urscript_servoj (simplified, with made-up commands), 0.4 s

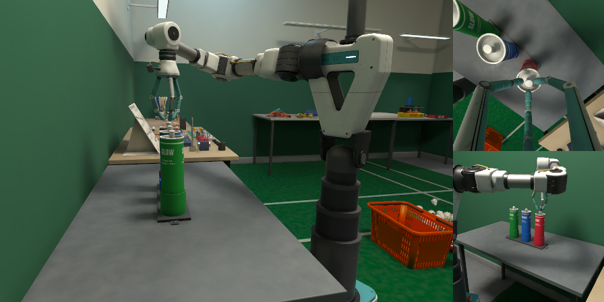R joints 107 94 -89 105 -87 104 -65, 379 -492 279, 0 0 -100, -23 -97 0, 26, tips 0 -20 200, 17 9 199, -17 10 199. Torso joints 314. Base. Camera 876 490 374, -61 -77 -20, -79 62 2
servoj([1.8674, 1.6347, -1.5485, 1.8293, -1.5235, 1.8168, -1.1385])
rq_move(217)
set_thumb([0.000, -0.020, 0.200])
set_index([0.017, 0.009, 0.199])
set_middle([-0.017, 0.010, 0.199])
set_torso([0.314])
set_base([0.000, 0.000, 0.0000])

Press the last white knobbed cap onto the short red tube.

servoj([1.9164, 1.5870, -1.4539, 1.7797, -1.4936, 1.9581, -1.1318])
rq_move(174)
set_thumb([0.000, -0.037, 0.200])
set_index([0.032, 0.018, 0.199])
set_middle([-0.032, 0.018, 0.199])
